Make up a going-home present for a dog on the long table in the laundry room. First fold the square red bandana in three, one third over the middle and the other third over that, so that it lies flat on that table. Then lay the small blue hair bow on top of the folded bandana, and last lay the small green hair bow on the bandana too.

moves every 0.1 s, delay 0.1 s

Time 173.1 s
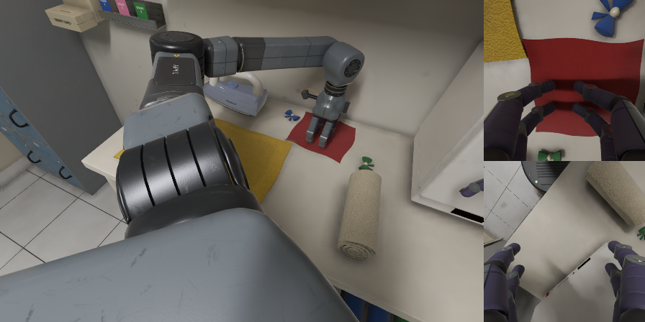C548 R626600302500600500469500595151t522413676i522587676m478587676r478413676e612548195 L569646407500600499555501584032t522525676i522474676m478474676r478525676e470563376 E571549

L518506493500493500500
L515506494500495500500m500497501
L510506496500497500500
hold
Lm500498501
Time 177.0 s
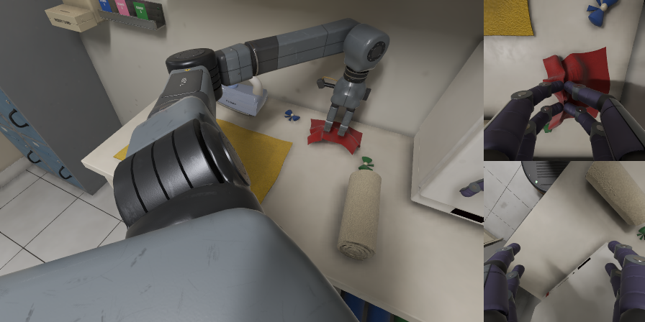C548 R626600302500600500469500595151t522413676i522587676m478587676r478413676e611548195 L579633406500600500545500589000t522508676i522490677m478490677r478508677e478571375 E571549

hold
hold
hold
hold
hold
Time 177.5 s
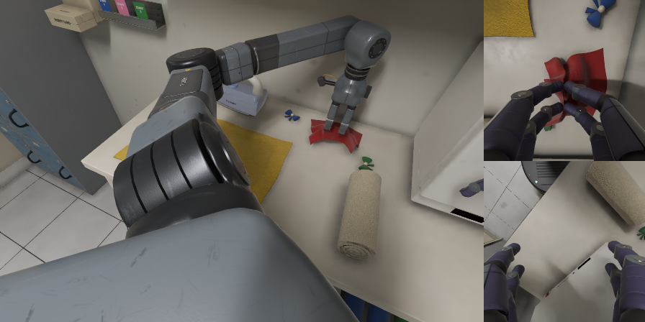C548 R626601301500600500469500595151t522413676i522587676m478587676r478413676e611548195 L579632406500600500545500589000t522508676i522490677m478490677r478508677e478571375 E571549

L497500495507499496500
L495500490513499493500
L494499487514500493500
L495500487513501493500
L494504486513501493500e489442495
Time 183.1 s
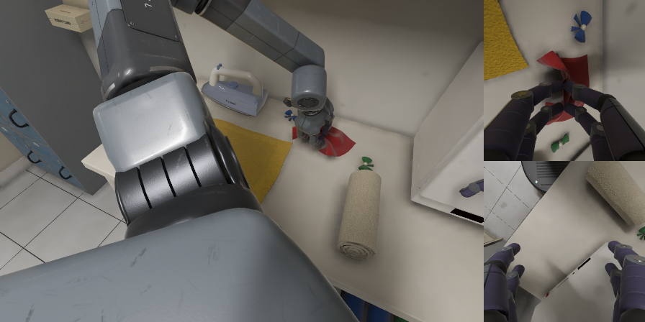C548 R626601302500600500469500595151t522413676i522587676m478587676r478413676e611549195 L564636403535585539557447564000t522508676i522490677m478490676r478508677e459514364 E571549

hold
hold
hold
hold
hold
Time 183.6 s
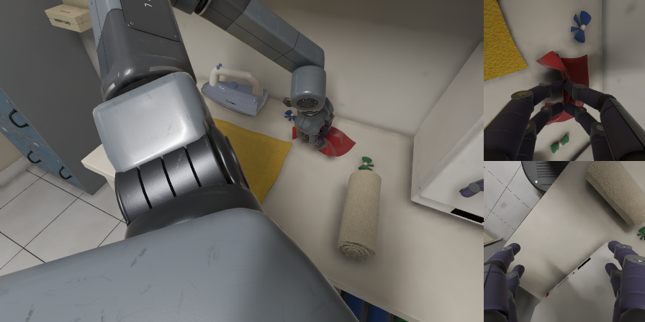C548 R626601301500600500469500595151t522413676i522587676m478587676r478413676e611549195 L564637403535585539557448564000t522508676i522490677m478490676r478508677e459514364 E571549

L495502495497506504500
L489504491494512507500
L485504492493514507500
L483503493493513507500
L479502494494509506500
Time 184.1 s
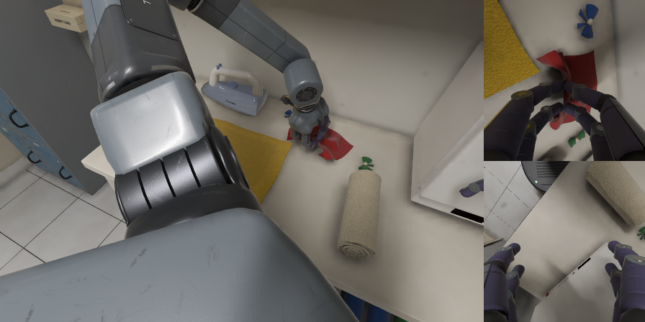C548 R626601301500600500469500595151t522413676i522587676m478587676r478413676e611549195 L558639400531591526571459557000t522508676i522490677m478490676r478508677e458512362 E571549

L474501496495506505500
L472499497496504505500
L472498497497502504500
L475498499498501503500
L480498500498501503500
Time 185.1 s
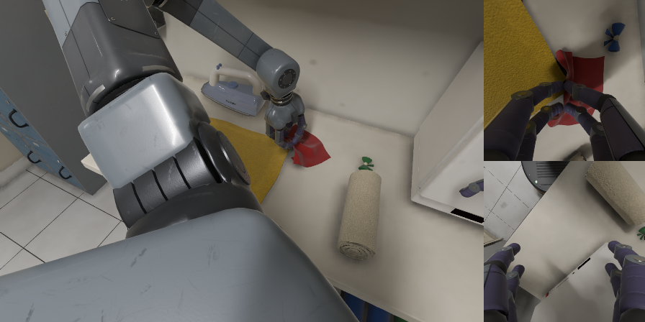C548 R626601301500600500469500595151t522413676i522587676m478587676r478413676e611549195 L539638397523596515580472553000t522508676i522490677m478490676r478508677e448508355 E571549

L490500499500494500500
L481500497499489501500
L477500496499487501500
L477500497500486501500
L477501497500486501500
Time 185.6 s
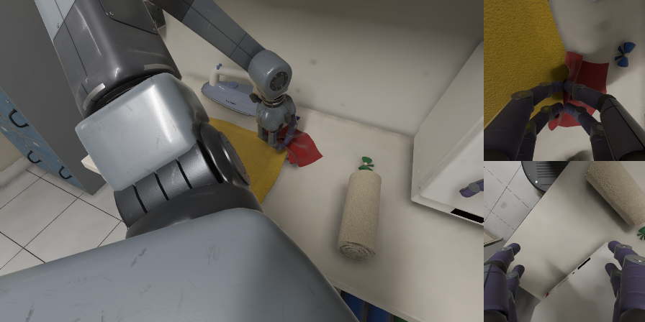C548 R626601301500600500469500595151t522413676i522587676m478587676r478413676e611549195 L532639397520596517572473564000t522508676i522490677m478490676r478508677e448503352 E571549

L477502498499487501500
L477502500499490501500
L477503501499493501500
L480504501499494500500
L483503502500495500500
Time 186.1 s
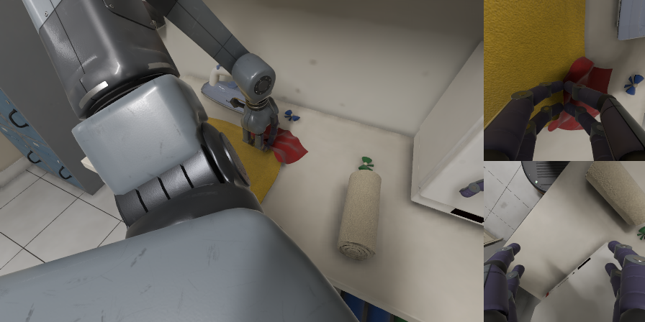C548 R626601301500600500469500595151t522413676i522587676m478587676r478413676e611549195 L519640396515597520557475578000t522508676i522490677m478490676r478508677e448497346 E571549

L490501501
hold
hold
hold
L511501496502499499500
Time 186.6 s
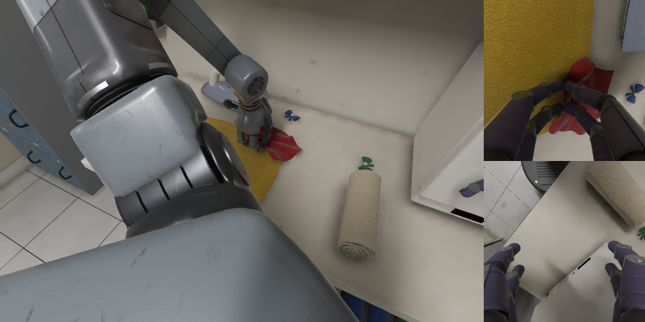C548 R626601301500600500469500595151t522413676i522587676m478587676r478413676e611549195 L515641397514597521554475580000t522508676i522490677m478490676r478508677e447497345 E571549

L523502492504497498500
L528502490504497497500
L529502488504497497500e526494507
L528501487503496498500e515503509
L527500487502496499500e504511513
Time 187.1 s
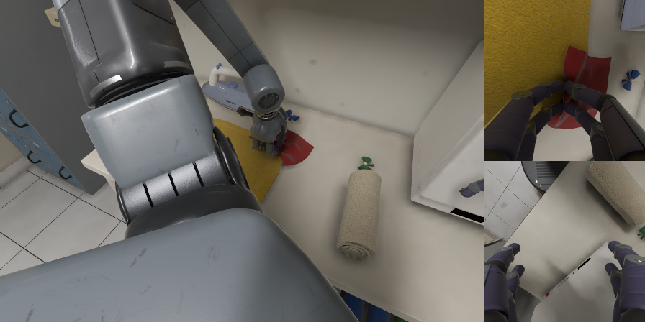C548 R625601301500600500469500595151t522413676i522587676m478587676r478413676e611548195 L527641392517595528549468581000t522508676i522490677m478490676r478508677e459492348 E571549

L527500487502496499500e504512514
L528501488502495499500e510511514
L528502487502495499500e512512514
L528502487502496499500
L527502487502498499500
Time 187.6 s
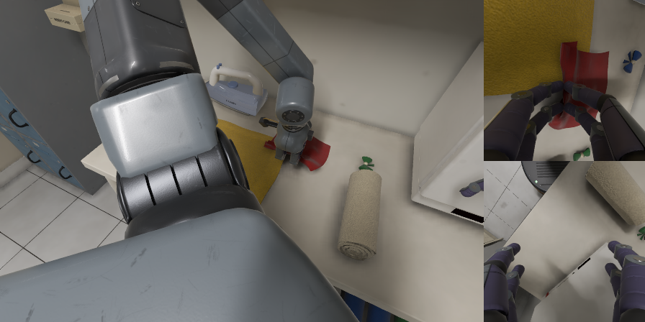C548 R626601301500600500469500595151t522413676i522587676m478587676r478413676e611548195 L543642385516593533541464584000t522508676i522490677m478490676r478508677e464499356 E571549

L527503487502499499500
L527504487502498499500
L526505487
L523504489501499499500
L519503491501499499500
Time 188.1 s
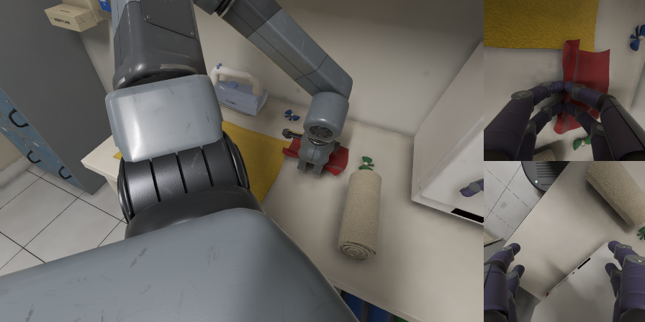C548 R626600301500600500469500595151t522413676i522587676m478587676r478413676e611548195 L557644379516592536538461584000t522508676i522490677m478490676r478508677e469511365 E571549

L510501494
L503500498
hold
hold
Lt500476487i500535480m500534481r500466480
Lt500484491i500525486m500524487r500477486
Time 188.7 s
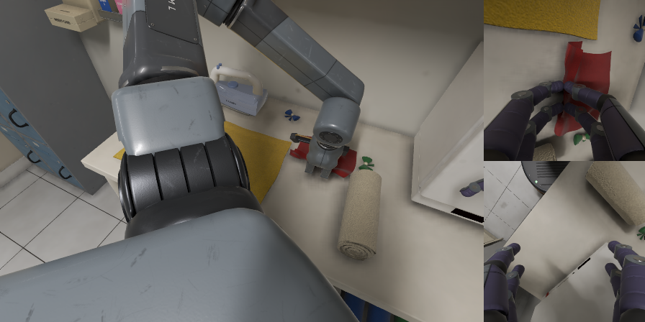C548 R626600301500600500469500595151t522413676i522587676m478587676r478413676e611548195 L562645376516591537537460584000t522508676i522490677m478490676r478508677e471517369 E571549

Lt500501497i500504495m500504495r500497495
Lt500513499i500489499m500489499r500512499
Lt500515500i500486500m500486500r500515500
Li500486502m500486502
Lt500504501i500494501m500494501r500506501
Li500496501m500496501
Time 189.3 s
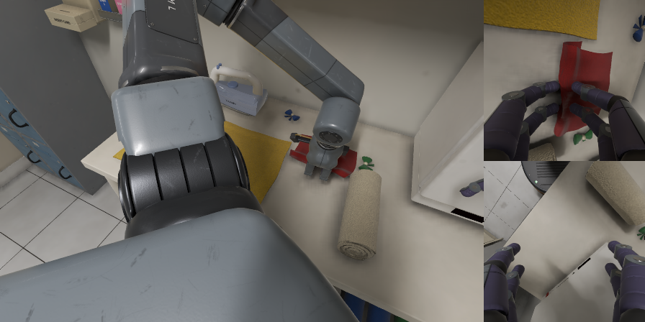C548 R626600301500600500469500595151t522413676i522587676m478587676r478413676e611548195 L562644376516591537537460584023t522522675i522480675m478480675r478522675e471517369 E571549

Li500496501
hold
Li500495502m500496502
hold
Li500495502m500495502
L499500499t500503500i500492502m500492502r500503500
L499493498497500502500i500491502m500491502
L498484498493500503500i500491501m500492501r500502500
L499477503490500504500i500498500m500499500
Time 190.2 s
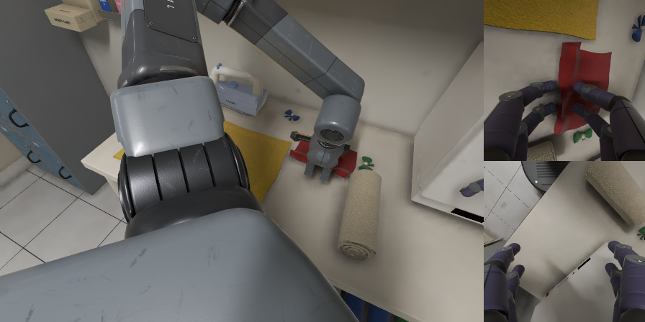C548 R626600301500600500469500595151t522413676i522587676m478587676r478413676e611548195 L562643376515592535537462584033t522525676i522473677m478473677r478525676e470516368 E571549

L501474509489500505500i500503499m500503499
L503475515488500506500i500504499
L504478520487500506500
L504481521487500505500
L504482520489500504500
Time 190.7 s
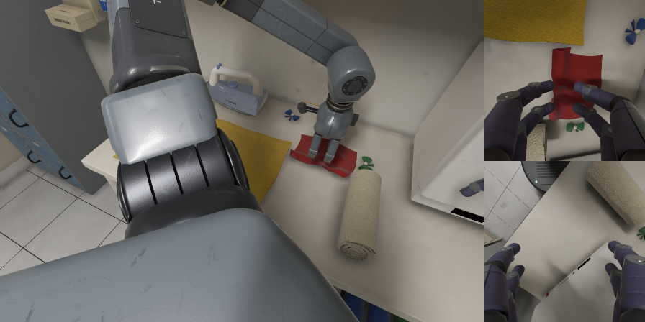C548 R626600302500600500469500595151t522413676i522587676m478587676r478413676e611548195 L562630381506599515540484590033t522526676i522473676m478473676r478525676e466514366 E571549

L503484516492500503500
L502488511494500503500
L501493506496500502500
L501498502
hold
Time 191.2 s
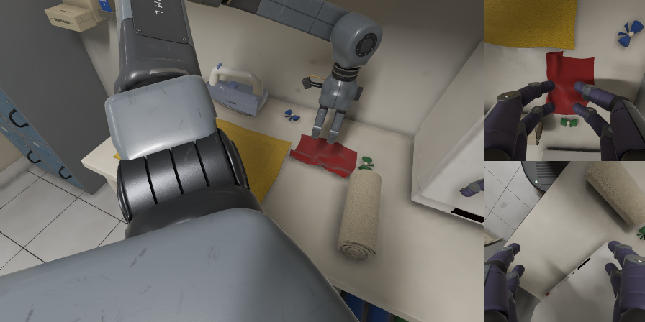C548 R626600301500600500469500595151t522413676i522587676m478587676r478413676e611548195 L564622388500600500540500591033t522526676i522474676m478474676r478525676e466520369 E571549

hold
L505510500501502500500t500504500i500497500m500497500r500504500
L510521500501503500500t500510500i500491500m500491500r500510500
L512528500500504500500
L512530500500505500500e513522510
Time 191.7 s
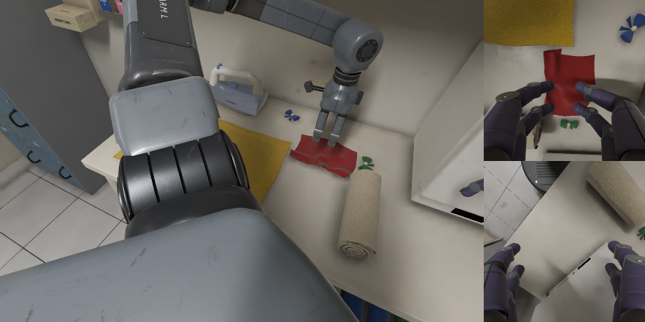C548 R626600302500600500469500595151t522413676i522587676m478587676r478413676e611548195 L566627389500600500543500590041t522530676i522470676m478470676r478529676e468524371 E571549

L509528499500504500500
L506525499
L504522499501501499500
L502518500
L500514500
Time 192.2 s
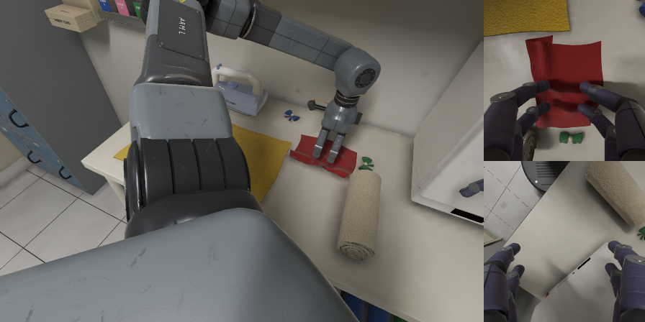C548 R626601301500600500469500595151t522413676i522587676m478587676r478413676e611549195 L570642388499600500548501588052t522536676i522465676m478465676r478535676e474534375 E571549

L500511500
hold
L499506500
Li500499500
Lm500498501
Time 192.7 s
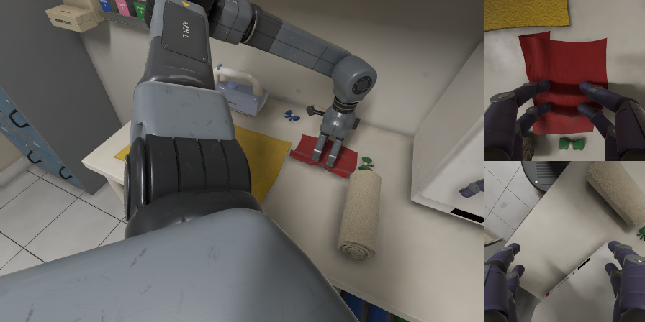C548 R626601302500600500469500595151t522413676i522587676m478587676r478413676e612549195 L571646389500600500548500588051t522536676i522465676m478465675r478535676e475536376 E571549

L500506501
L503506509i500499500
L506506517r500501500
L508506523501499500500
L509506526501498500500
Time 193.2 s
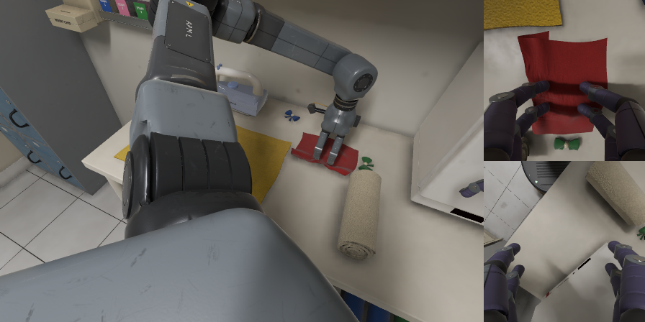C548 R626601302500600500469500595151t522413676i522587676m478587676r478413676e612549195 L572646392500600499548501588052t522535676i522464676m478463676r478535676e478536376 E571549

L509506527r500501501
L509506526t501501500m500501501
L509506526501499500500
L509506526m500502501r500502501
L509506526t500501500
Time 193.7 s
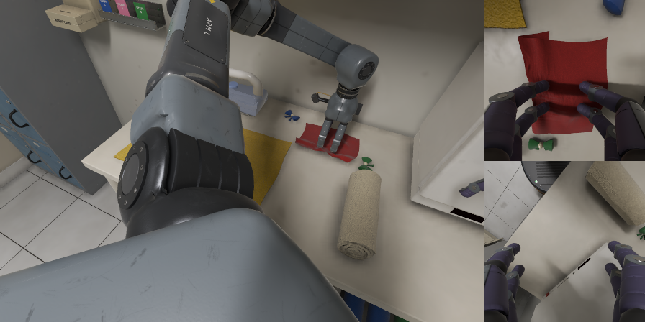C548 R626601302500600500469500595151t522413676i522587676m478587676r478413676e611549195 L578646404500600499547501588052t522535676i522464676m478463676r478534676e488534376 E571549

L509506524501499501500i500501500r500503501
L507506521m500502501
L505506516r500504501
L502506510
hold
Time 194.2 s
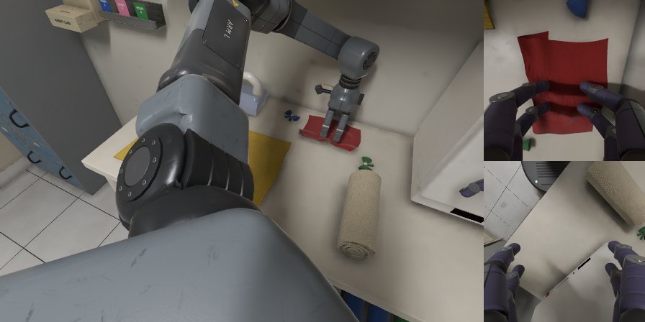C548 R626601302500600500469500595151t522413676i522587676m478587676r478413676e611549195 L583646416500600499545501589052t523536676i522464676m478464676r478534676e497534376 E571549

hold
Lr500504500
Lt500496500i500504500m500505500r500497500
Lt500495500i500505500m500506500r500495500
Li500505500
Lt500495500i500505500m500505500r500495500
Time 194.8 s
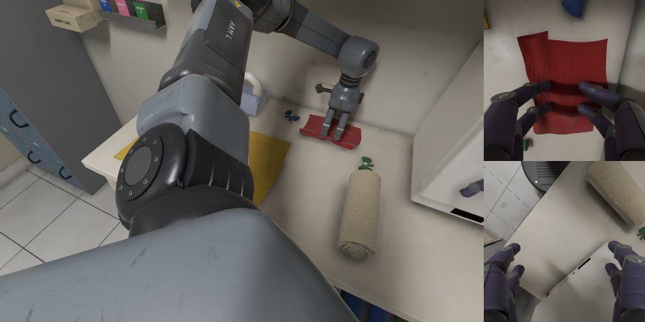C548 R626601302500600500469500595151t522413676i522587676m478587676r478413676e611549195 L583646418500600499545501589046t523533676i522467676m478468676r478534676e497534376 E571549

Lt500495500i500505500m500504500r500495500
Li500504500m500504500r500495500
Lt500496500i500504500m500504500r500496500
Lt500496500i500504500r500496500
Lt500496501i500504501m500503501r500496501
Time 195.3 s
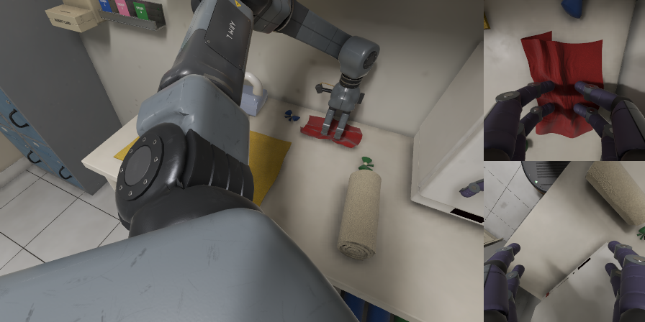C548 R626601302500600500469500595151t522413676i522587676m478587676r478413676e611549195 L583646418500600499545500589033t523526676i522474675m478474675r478527675e497534376 E571549

Lt500496501i500504501m500503501r500496501
Lt500496500i500504500m500503501r500496500
Lt500495500i500505500m500504501r500495500
Lt500495500i500505500m500504501r500495500
Lt500495500i500504500m500504500r500495500
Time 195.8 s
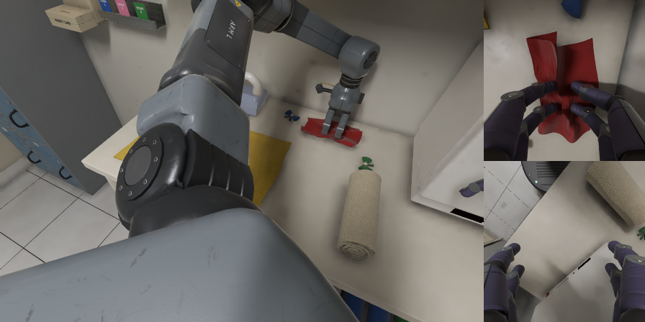C548 R626601302500600500469500595151t522413676i522587676m478587676r478413676e611549195 L583646418500600500545500589020t523519676i522480676m478479675r478521676e498534376 E571549

Lt500495500i500505500m500504500r500495500
Lt500495500i500504500m500504500r500495500
Lt500496500i500504500r500495500
Lt500495500i500504500m500503501r500495500
L498506500500500500500t500495500i500504500m500503501r500495500
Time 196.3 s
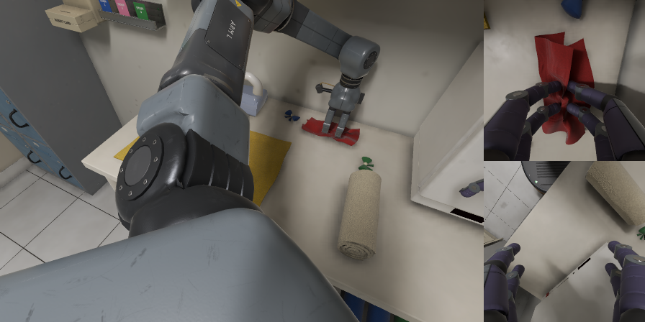C548 R626601302500600500469500595151t522413676i522587676m478587676r478413676e611549195 L583646418500600500545500589007t523512676i522486676m478485675r478514676e498534376 E571549

Lt500495500i500504500m500504500r500495500
Lt500495500i500504500m500504500r500495500
Lt499500500i500500501m500504500r500494500
Li500500499m500505500r500494499
Li500500499m500505500r500493499
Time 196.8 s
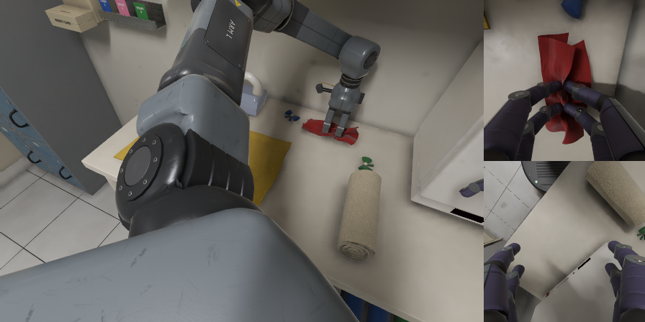C548 R626601302500600500469500595151t522413676i522587676m478587676r478413676e611549195 L583646418500600500545500589002t522508677i522487676m478488676r478508677e498534376 E571549

Lt500490496i500512495m500512495r500487494
Lt500482491i500524489m500523488r500475486
Lt500476487i500533483m500533481r500466479
hold
hold
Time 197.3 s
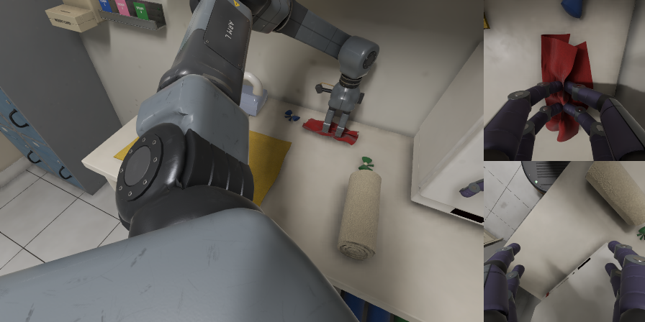C548 R626601302500600500469500595151t522413676i522587676m478587676r478413676e611549195 L583646418501600500545500589000t522507676i522488675m478489676r478508676e497534376 E571549

L497501499506500498500
L495496497512500495500
L496492495514500494500
L497488494514500493500e471494498
L497487493514500493500e473497498
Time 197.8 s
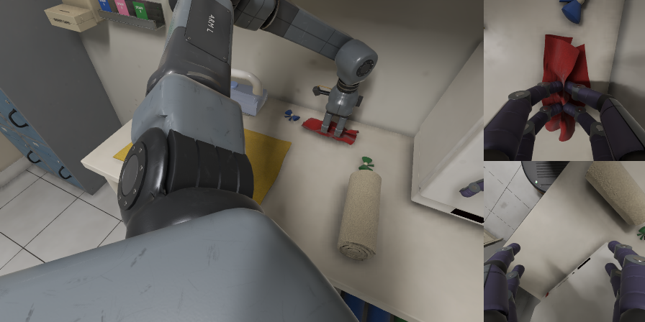C548 R626601301500600500469500595151t522413676i522587676m478587676r478413676e611549194 L582643416509598517544481588000t522507676i522489675m478489676r478508676e488531375 E571549

L498488492514500494500e478492496
L498489493514500494500e485487495
L497490493514499494500
L495490491514499494500
L494492490514500494500
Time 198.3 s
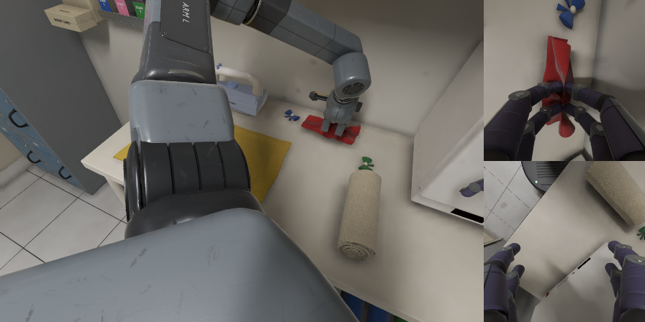C548 R626601301500600500469500595151t522413676i522587676m478587676r478413676e611548195 L581637413521588542539453579000t522507676i522489675m478489676r478507676e477526373 E571549

L494493490514500494500
L495495490512500494500
L498497494507500496500
hold
hold
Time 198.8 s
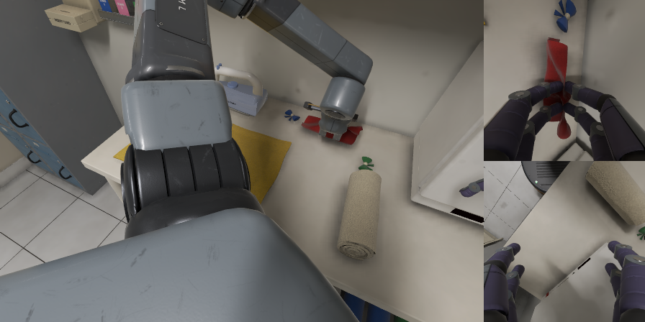C548 R626601302500600500469500595151t522413676i522587676m478587676r478413676e611548195 L579633410530576558534434567000t522507676i522489675m478489676r478507676e476517370 E571549

L500500500
hold
hold
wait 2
L497502498507497498500
L494503496513495495500
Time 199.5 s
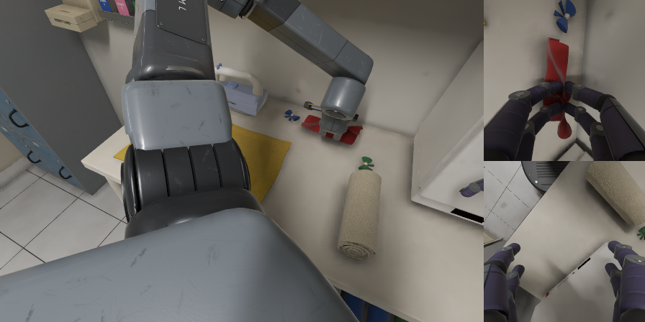C548 R626601301500600500469500595151t522413676i522587676m478587676r478413676e611548195 L579633410530576558534435567000t522507676i522489675m478489676r478507676e476517370 E571549

L494503495515494494500
L495502495515494494500e503527509
L495503496515494494500
L495502496515494495500
L495502496513494496500e500536508
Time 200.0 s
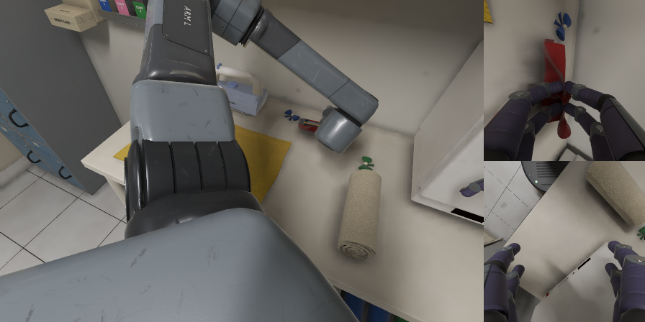C548 R626600301500600500469500595151t522413676i522587676m478587676r478413676e611548195 L576634408529554579520416551000t522507676i522489675m478489676r478507676e477530374 E571549

L495502498510495496500e510518505
L495502499509496497500e526496502
L497504493507498498500e533487500
L497508486i500532483e526492499
L496507488e512497500
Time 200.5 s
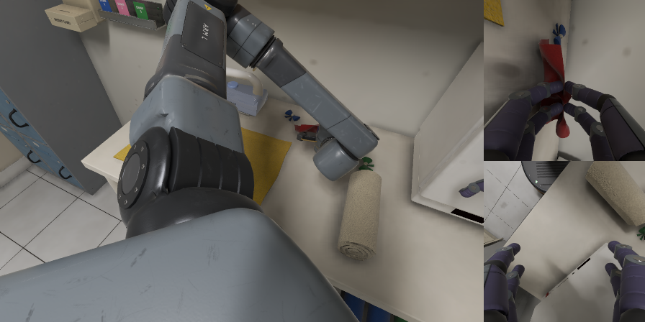C548 R626601301500600500469500595151t522413676i522587676m478587676r478413676e611548195 L573635407525537590510407535000t522507676i522489675m478489676r478507676e486536376 E571549

L496503495e505499500
hold
hold
hold
hold
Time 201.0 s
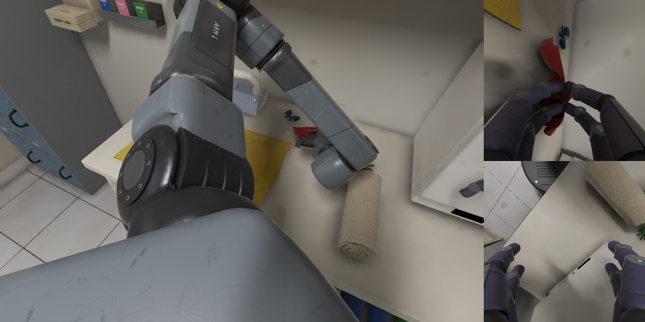C548 R626601301500600500469500595151t522413676i522587676m478587676r478413676e611549195 L572637404525536590510407535000t522507676i522489675m478489676r478507676e489536376 E571549

hold
L500499500499499500500
L503497499493498501500e497490498
L507494498486497503500e497481495
L508491498484496503500e490483496
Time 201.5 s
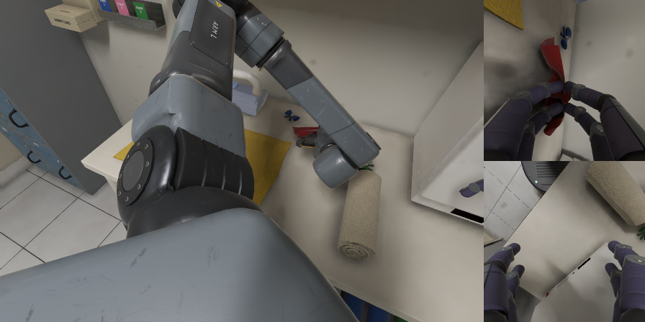C548 R626601301500600500469500595151t522413676i522587676m478587676r478413676e611549194 L573637403524541588511409539000t522507676i522489675m478489676r478507676e489534376 E571549

L507491498483495503500
L507493498483496504500
L507494498483496504500
L507494498483495503500
L507494497484494502500
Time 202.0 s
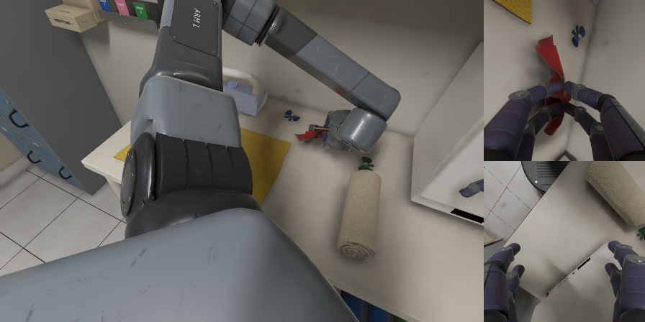C548 R626601301500600500469500595151t522413676i522587676m478587676r478413676e611549195 L576634402514565574512424564000t522507676i522489675m478489676r478507676e482529375 E571549

L506495497486492500500
L504497498487489498500
L503497498487488497500
L502497498488488497500
L502498498488488498500
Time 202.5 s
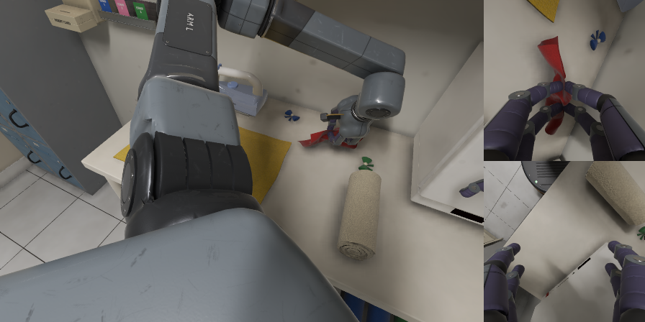C548 R626601301500600500469500595151t522413676i522587676m478587676r478413676e611549195 L579632399503585552498448585000t522507676i522489675m478489676r478507676e480532375 E571549

L503498498488488498500
L503498497488488498500
L502498497487488497500
L501498498487488497500
L500498498488488498500
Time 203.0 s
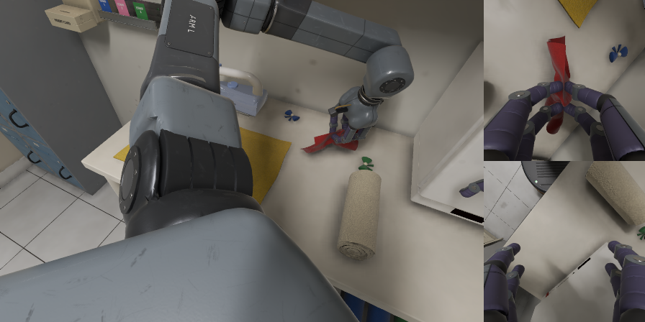C548 R626601301500600500469500595151t522413676i522587676m478587676r478413676e611549195 L580631397497595531475470592000t521507676i522489675m478489676r478507676e481534376 E571549

L501498498488488498500
L501499497488488497500
L500499497489488496500
L499499498489488495500
L498499497491487494500
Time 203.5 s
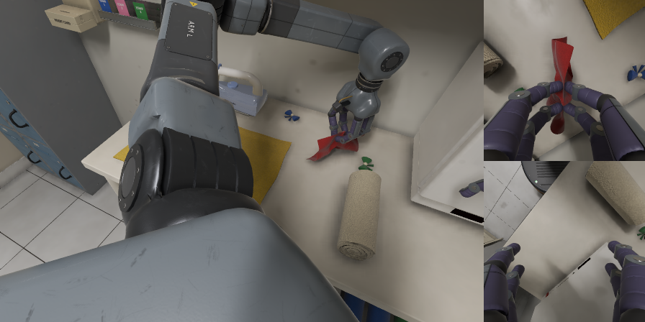C548 R626601301500600500469500595151t522413676i522587676m478587676r478413676e611549195 L580631395497600509455490589000t521507676i522489675m478489676r478507676e480537376 E571549

L498500496492486493500
L498500496492486492500t501476487
L497500497493487492500
L497500496493487492500
L497500496493486492500
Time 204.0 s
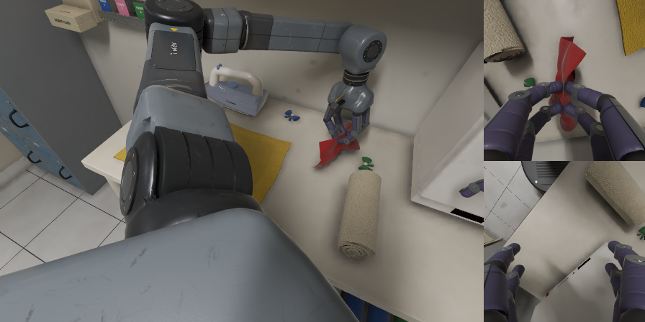C548 R626601301500600500469500595151t522413676i522587676m478587676r478413676e611549195 L580631393512599492432514572000t521507676i522489675m478489676r478507676e469551376 E571549

L497500497493486493500
L496500496493487493500
L497500496493487492500
L497501497493487493500
L498500498495492496500
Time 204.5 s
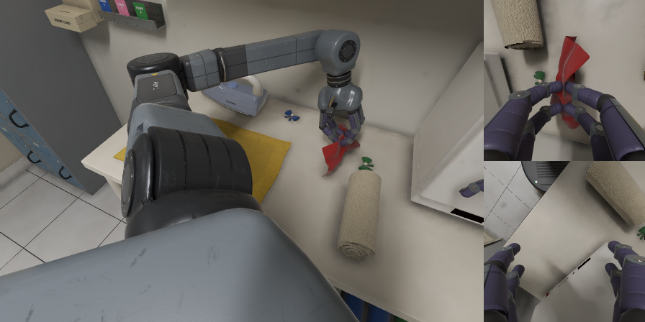C548 R626601301500600500469500595151t522413676i522587676m478587676r478413676e611549195 L579630391530594484420534549000t521507676i522489675m478489676r478507676e458574370 E571549

hold
hold
hold
hold
hold
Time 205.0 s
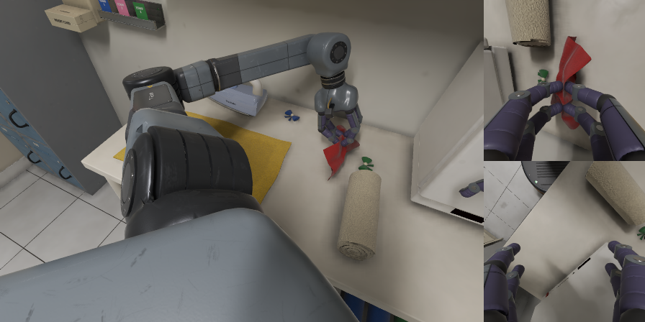C548 R626601301500600500469500595151t522413676i522587676m478587676r478413676e611549195 L578631390534592482418539541000t521507676i522489675m478489676r478507676e455578368 E571549

hold
hold
L497502501497500493500
L493504503494500486500
L490505504492500484500
